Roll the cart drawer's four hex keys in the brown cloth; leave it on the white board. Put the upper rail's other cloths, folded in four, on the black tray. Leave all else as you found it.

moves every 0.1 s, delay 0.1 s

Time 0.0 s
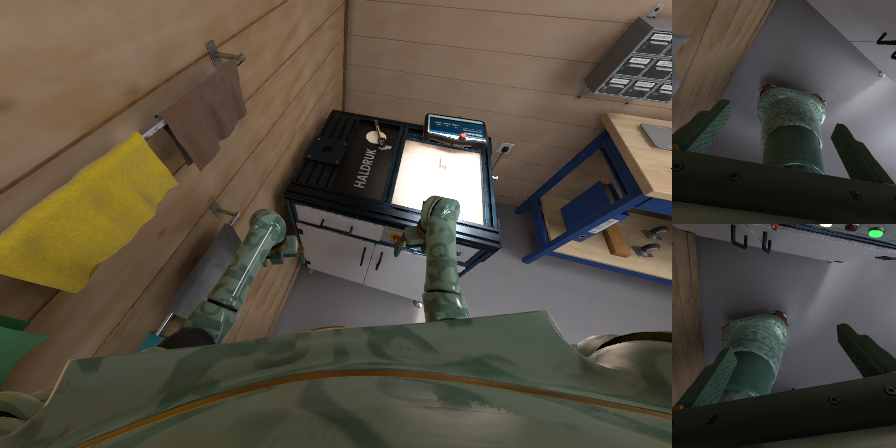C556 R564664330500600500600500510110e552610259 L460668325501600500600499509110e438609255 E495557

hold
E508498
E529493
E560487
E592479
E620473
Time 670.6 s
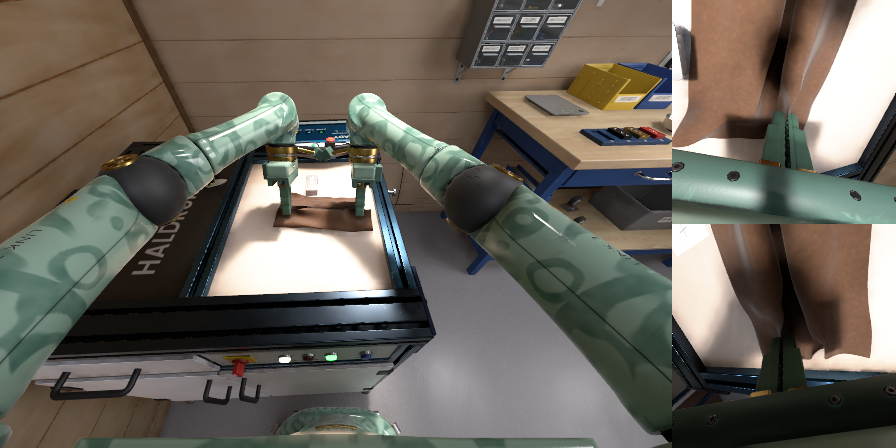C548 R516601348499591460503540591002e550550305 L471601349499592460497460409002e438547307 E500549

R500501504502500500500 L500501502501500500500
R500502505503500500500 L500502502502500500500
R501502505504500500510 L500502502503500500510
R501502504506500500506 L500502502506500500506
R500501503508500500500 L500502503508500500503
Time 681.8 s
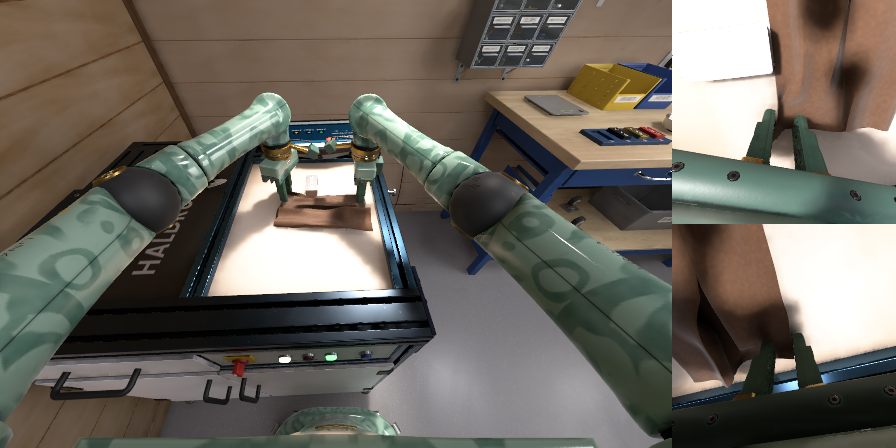C548 R518605367499600497503503600021e553552305 L467605369499600497471497404020e435551306 E500549

R500501497 L499501497
R500501497499500500496 L499501497500500500496
R500501497 L499501497
R500501497500500500497 L499501497500500500497
L499501497
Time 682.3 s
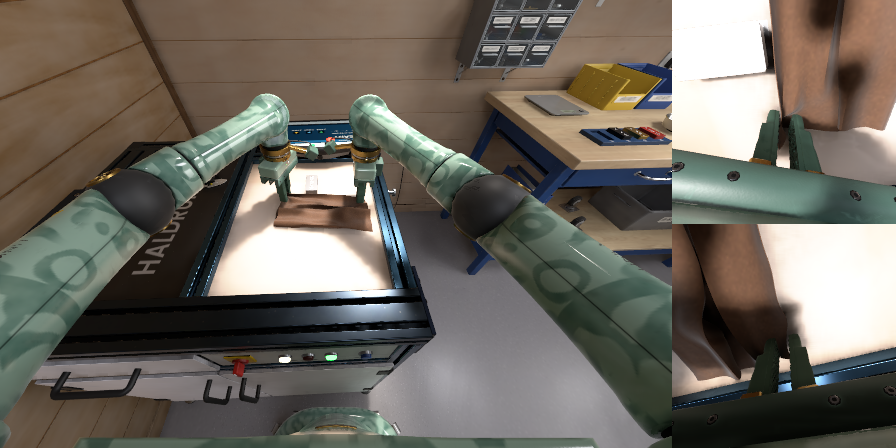C548 R518605366500600496503504600011e554553305 L467605368499600497471497404009e432551306 E500549

R501501497500500500497 L499501497500500500497
R500501497
R500501497500500500495 L499501498
R500501497 L499501497
R501501497 L498501497
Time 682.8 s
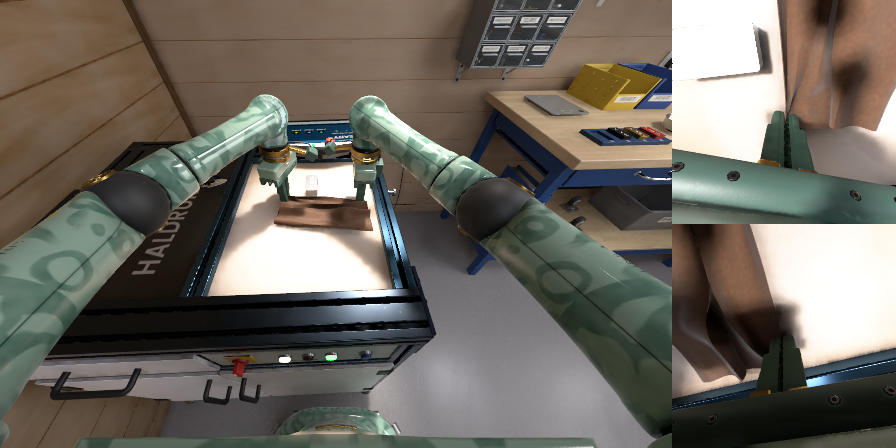C548 R518605365499600497503503600002e556555305 L467604367500600497471497404003e430552306 E500549

hold
hold
hold
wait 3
R502498499 L499498499500499501500
R501496499501500499500 L499495499501498501500
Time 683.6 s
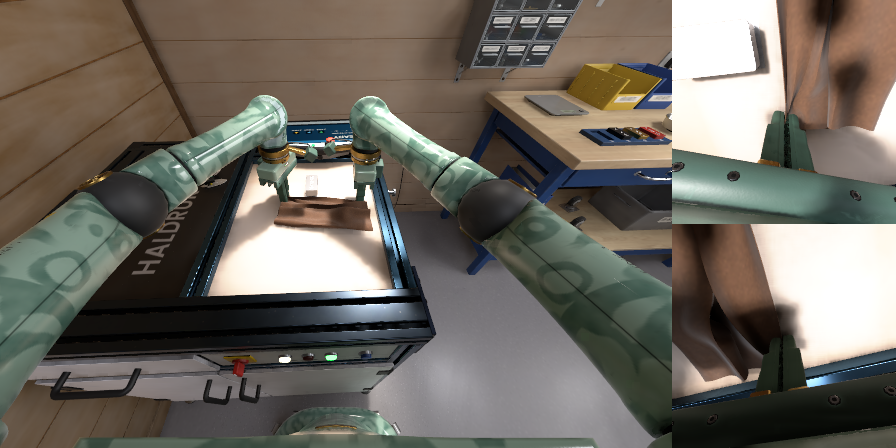C548 R518605364499600497503503600002e557555305 L467604366500600497471497404003e429552306 E500549

R501494499 L500493500502498500500
R501493498502500500500 L500492499502498499500
R500492499 L500492499
R500493499501500500500 L501493499501498500500
R500493497501500499500 L500493497501498500495
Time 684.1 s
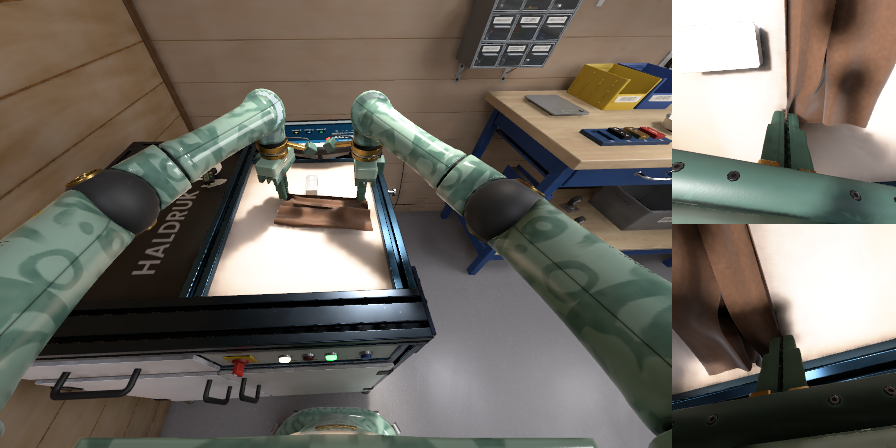C548 R518602364499600499503501600002e559555305 L467601366500600499474500403002e427551305 E500549

R500492495502500499500 L500492495502498500500
R500492494 L500492495502498500500
R501492494501500500500 L500492495501498500500
R500492495501500500500 L500492495501498499500
R500493495501500500500 L500492495501498499500
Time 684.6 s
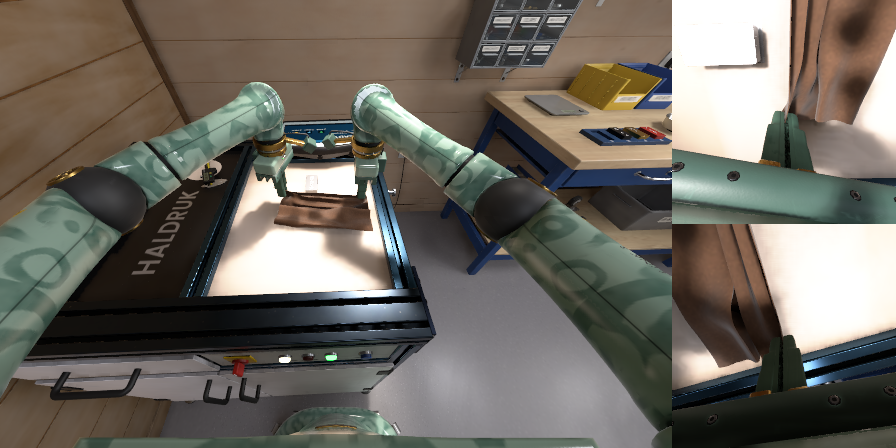C548 R518598362500600502503498600002e563555305 L467597364500600502478502402002e423550305 E500549

R500494494 L500493494
R500495493 L501495492500498500500
R500495493 L501496491
R500496493 L500496491500498500500
R500496492 L500495492500498500500
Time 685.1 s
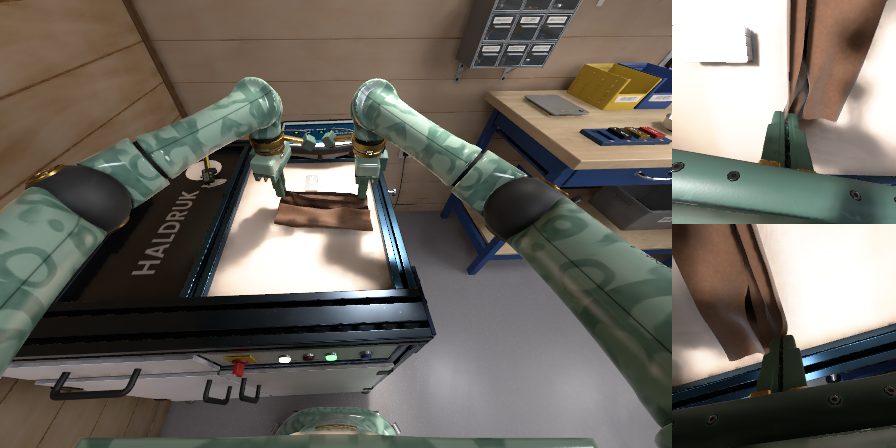C548 R518595359500600503503497600002e566554305 L467594360501600503481503402002e419548304 E500549

R500496492 L500496492500498500500
R500498492 L500498492
R500500492 L500500492500498500500
R500501492 L500501492500498500500
R499501492 L500501492500498500500
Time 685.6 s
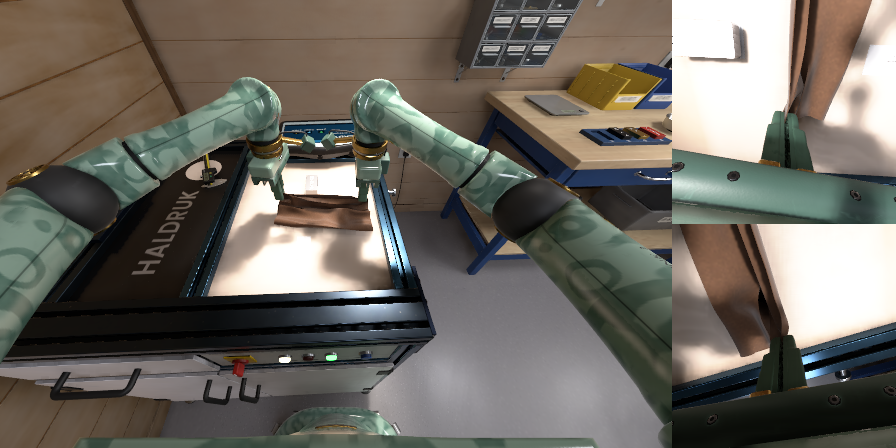C548 R518594355500600503503497600002e570555305 L467593356501600504485504401002e416548303 E500549

R499501492 L500501492500498500500
R500502492 L500501492500498500500
R500503493 L501502493500498500500
R500503494 L501503494
R500503494 L500504494499498500500
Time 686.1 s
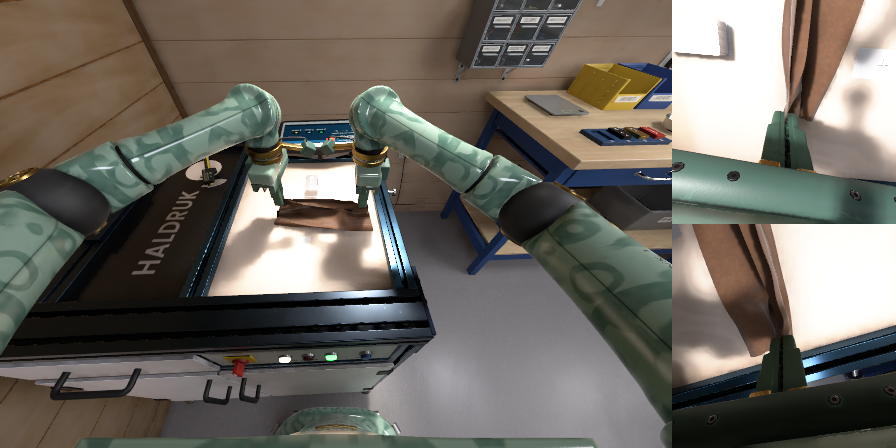C548 R518595351500600503503497600002e572556304 L467594352501600504488504401002e413548302 E500549

R500503494 L500504494
R500504494 L500503494500498500500
R500504494 L500503494501498500500
R500504495 L501504495500498500500
R500505495 L501505495500497500500
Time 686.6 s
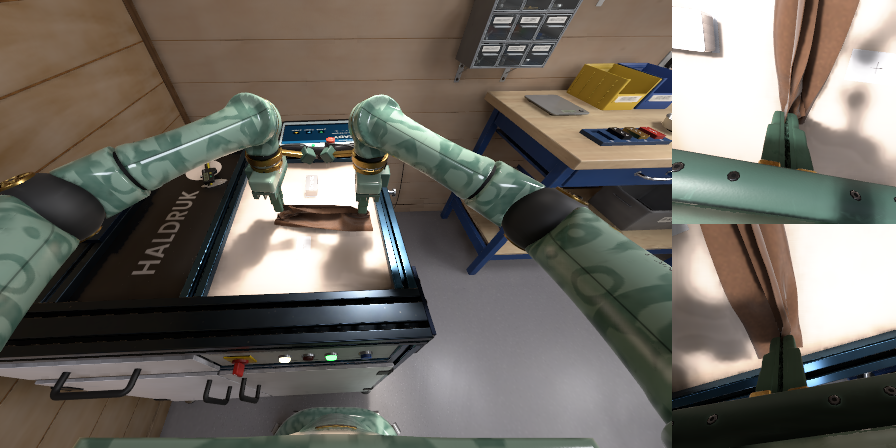C548 R518598348500600503503497600002e574557304 L467597349500600504492504400002e411549301 E500549

R500505495 L501505495500497500500
R500505496 L500505496500497500500
hold
hold
R500499499
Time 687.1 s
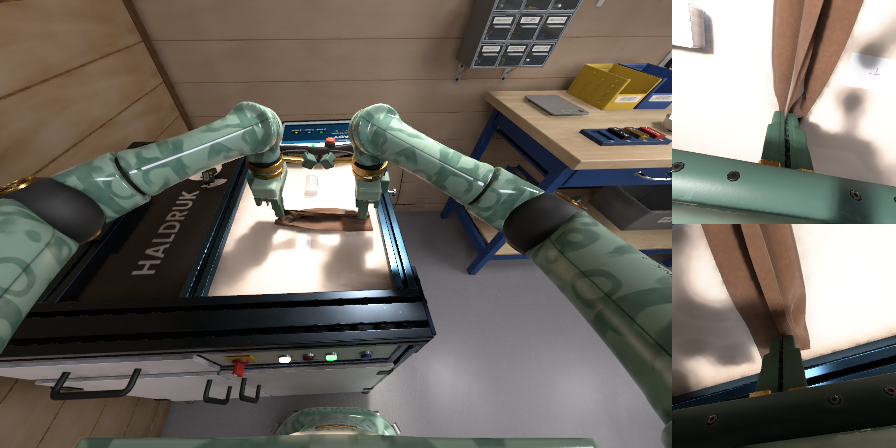C548 R518600346500600503503497600002e575559303 L467599347500600503497503400002e410550301 E500549

hold
hold
L500500499
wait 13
L500499500500500494500
L500499500500500488500
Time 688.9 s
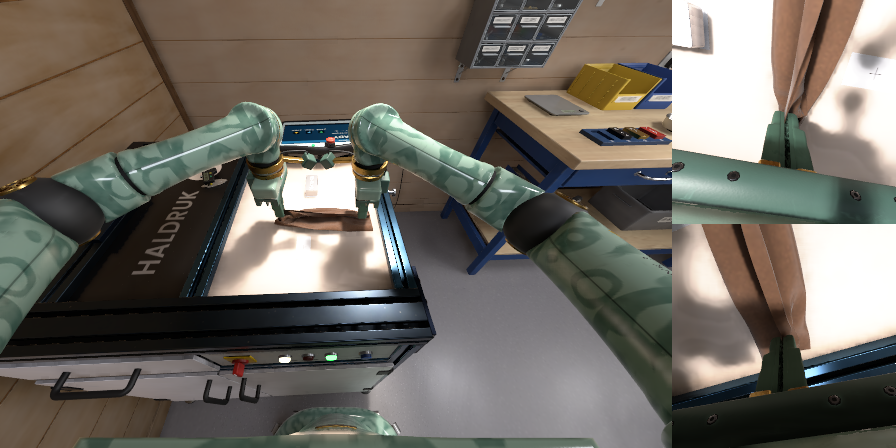C548 R517600346500600503503497600002e575559303 L467599347500600503497503400002e410550300 E500549

L500499499500500486500
L500499499500500486500
L500499499500500487500
L500498500499500487500
L500498500499499486500
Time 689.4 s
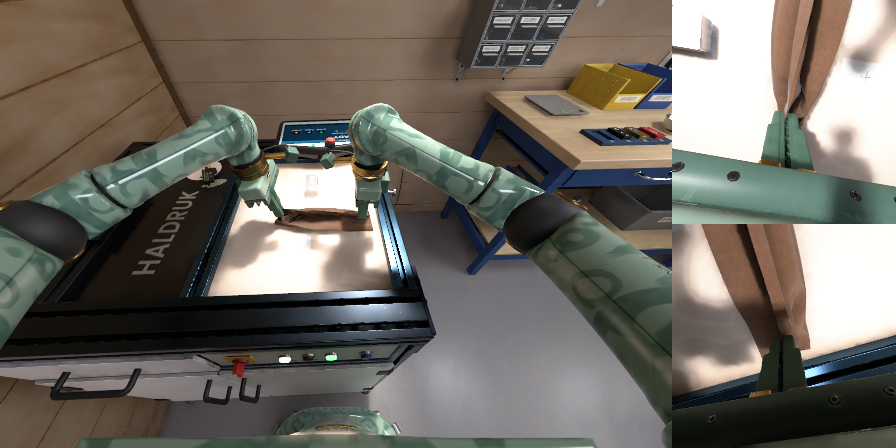C548 R517600346500600503503497600002e575559303 L467599347524597503497504400002e403556295 E500549

L499499499500499486500
L499498499500500486500
L499498500500500487500
L499498500500500492500
hold
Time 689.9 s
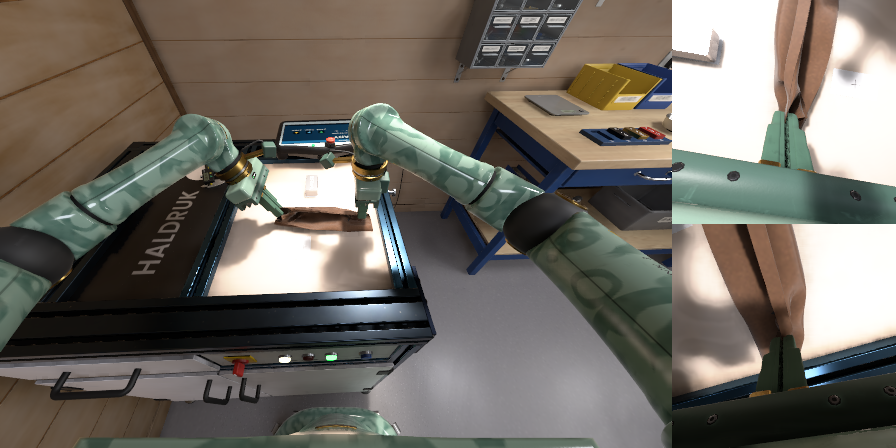C548 R517600346500600503503497600002e575559303 L467598347548588502498503400002e397562290 E500549

hold
hold
hold
hold
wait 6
R501500499502500502500 L499499498500500504500
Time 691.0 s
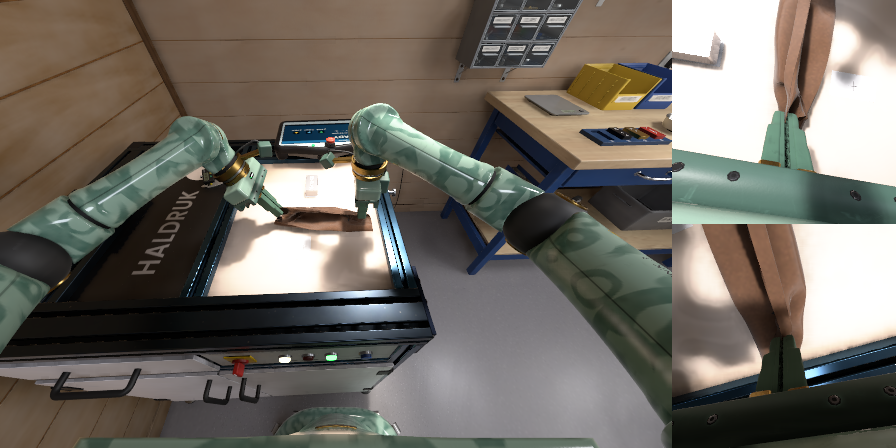C548 R517600346500600503503497600002e575559303 L467598347551586502498503400002e397563289 E500549

R501500499503500504500 L499498496500500507500
R502501499503501504500 L500497495500500508500
R501500499503501504500 L499497495500500508500
R501500499503500504500 L499497496501500508500
R501500499503500504500e507511494 L500497496501500508500
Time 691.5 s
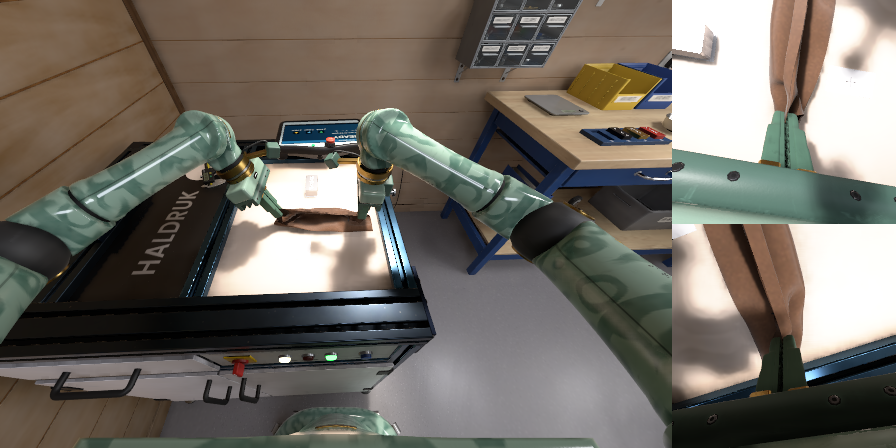C548 R517600346493599508504493600002e579562301 L467597346541591502498503400002e397560291 E500549

R501500498504500504500 L500499495500500506500
R501501498504500504500 L500500494500500504500
R500501498503501504500 L499501493500500504500
R500501498503501504500 L499501494500500504500
R501501498503500504500 L500501494500500504500
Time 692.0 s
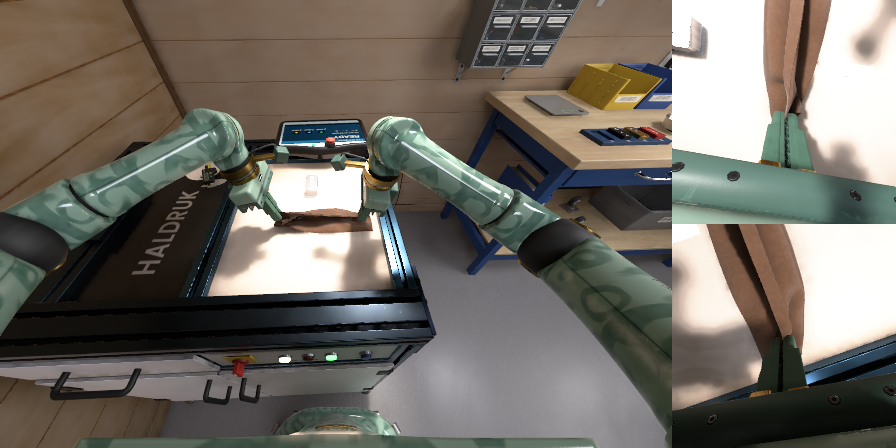C548 R517600345485598514506486599002e583567298 L467597343530595503497503400002e398557292 E500549

R501501497503500504500 L500501494500500504500
hold
R500500499501500501500
L499500499
L500500499
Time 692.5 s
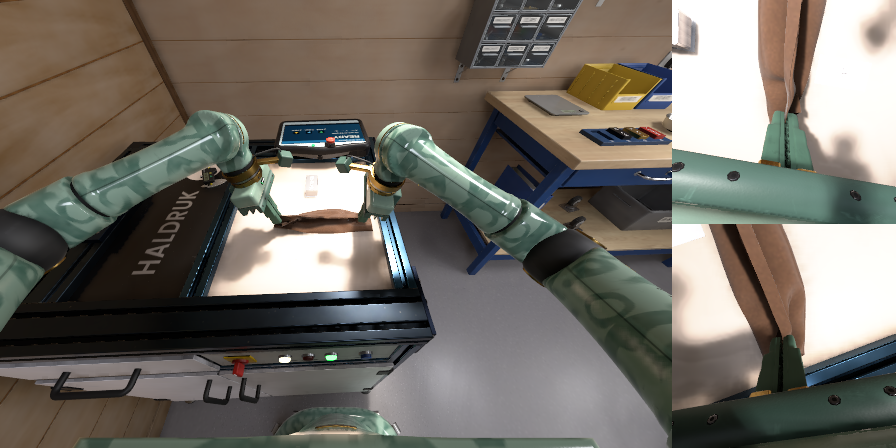C548 R517601344480596518507483598002e585570296 L467598341526597502497503400002e398556293 E500549

hold
hold
hold
hold
hold
hold
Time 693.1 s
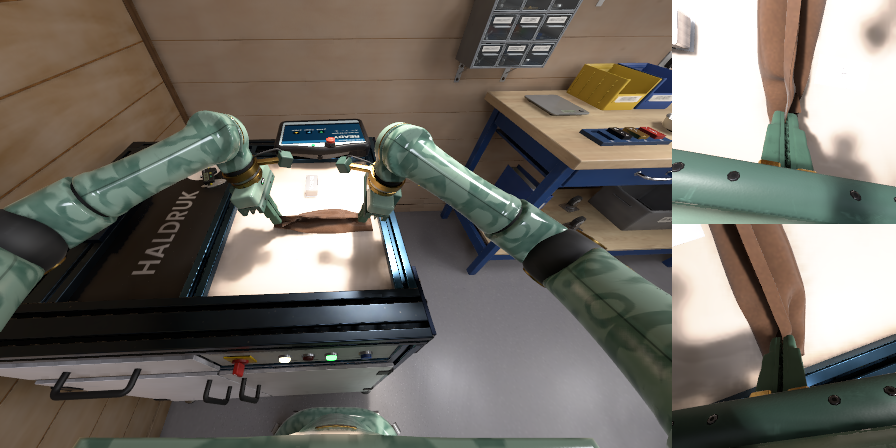C548 R517601344480596518507483598002e585570296 L467598341526597502497503400002e398556293 E500549

hold
hold
hold
hold
hold
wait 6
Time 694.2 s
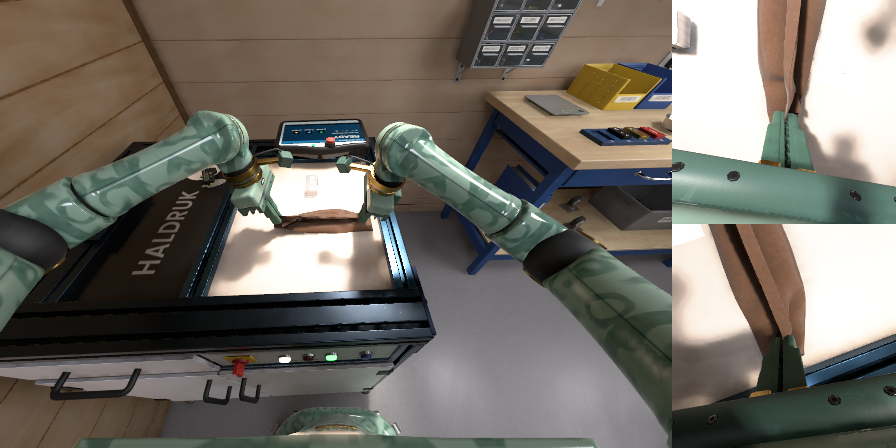C548 R517601344480596518507483598002e585570296 L467598341526596502497503400002e398556293 E500549

hold
hold
hold
hold
hold
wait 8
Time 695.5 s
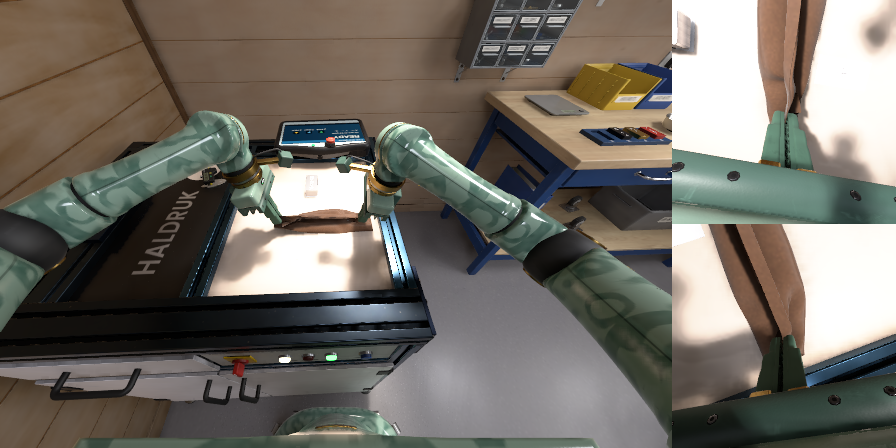C548 R517601344480596518507483598002e585570296 L467598341526596502497503400002e398556293 E500549

hold
hold
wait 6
R500500498498500499510 L500500498500500501510
R500500496496500499513 L499500496499500502512
R500500495496499499500 L500499495498500502500
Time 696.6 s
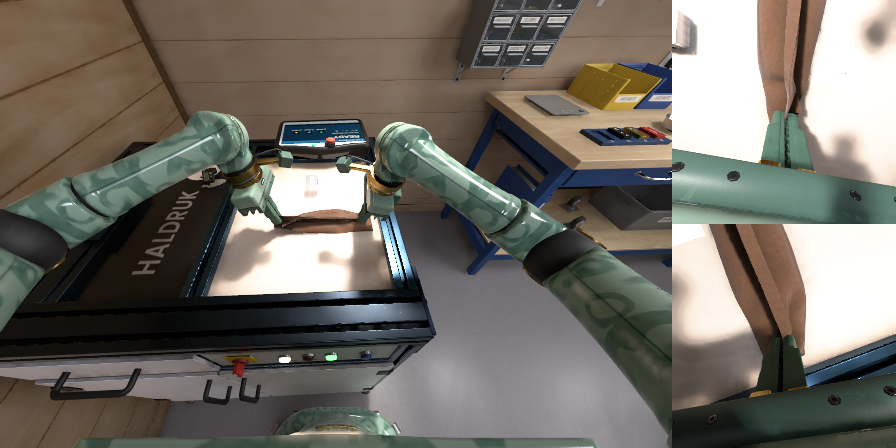C548 R517601344480597517506484599012e585570296 L467598341525597502497503400008e398556293 E500549

R500500495496499498507 L500499495498500502508
R500499495495499498500 L500500495499501502500
R499499495495499499500 L500500495499501503500
R499500494495499498500 L500500494497500503500
R500500492494499498500 L500501493496501502500
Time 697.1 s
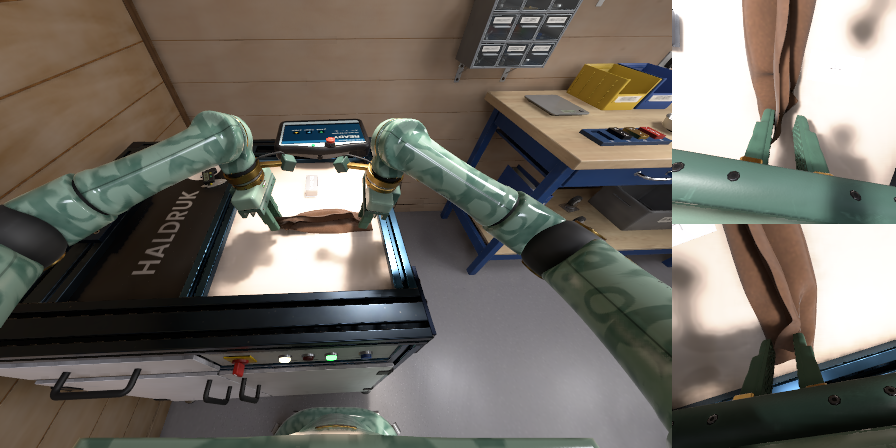C548 R517601342483598508504493600022e584567298 L467598338521598500496500400022e399555293 E500549

R500500491493499498500 L499502493496501502500
R500500491493499498500 L500502493496501502500
R500500492495499499500 L500502493497500502500
R500500493496500500500 L500502494498500502500
R500500493497500500500 L500502495498501502500
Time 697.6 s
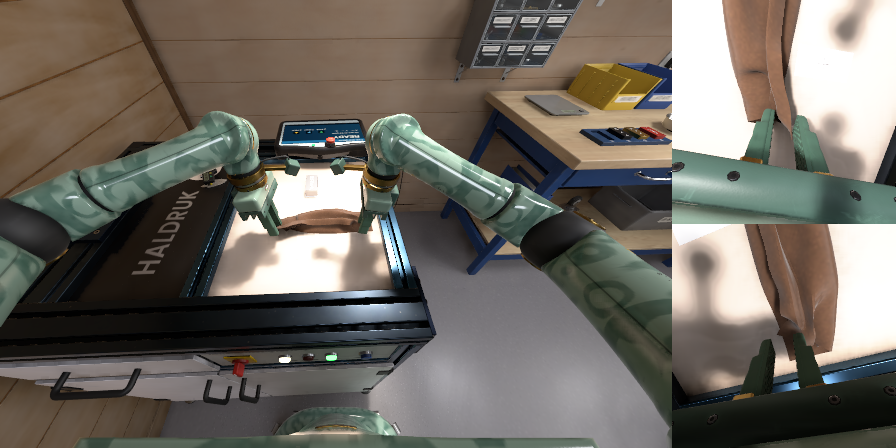C548 R517601337486599496502504600022e583564299 L467600335517598492495493400022e400554294 E500549

R500500494497499500500 L500502495
R500500494497499500500 L500503495498500501500
R500499493497500500500 L500502495498500502500
R502495494500500500500 L499496495501500501500
R502490494502500500503 L499491494503500500503
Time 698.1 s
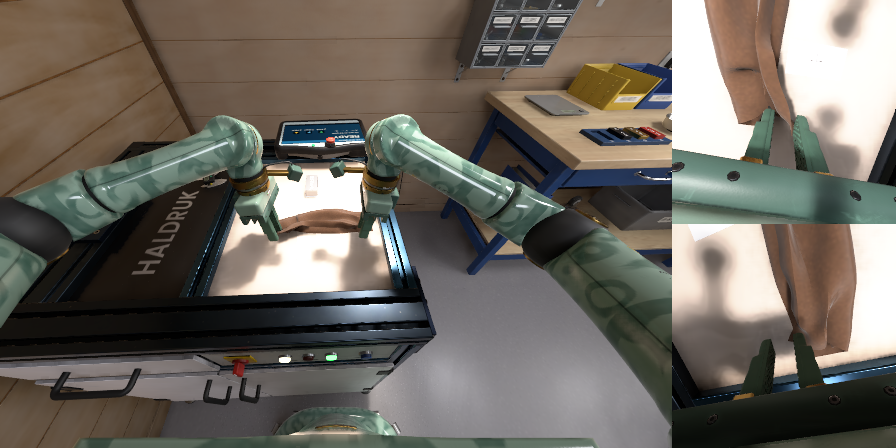C548 R517602335486599491502510600022e583564299 L467601332514598489495490401022e401553295 E500549

R502488494503500500500 L498488494503499500500
R502488495503500500500 L498488495503499500504
R503488495502501500500 L498488496502500500500
R502489495502501500500 L498489496502500500500
R501493497 L499493497
